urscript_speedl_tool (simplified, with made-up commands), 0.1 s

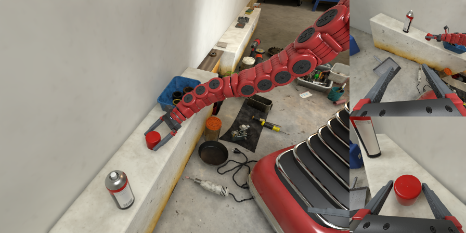R -108 649 515, -74 53 -41, -49 1 87, 80. L 310 495 127, -72 59 36, 16 -37 92, 80. Camera 677, -1 70 71, 100 1 0

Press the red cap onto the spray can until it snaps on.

right: speedl(in_tool([-0.001, -0.003, 0.004, 0.00, 0.00, 0.00]), a=5)
right: rq_move(0)
left: speedl(in_tool([0.000, 0.000, 0.000, 0.00, 0.00, 0.00]), a=5)
left: rq_move(0)
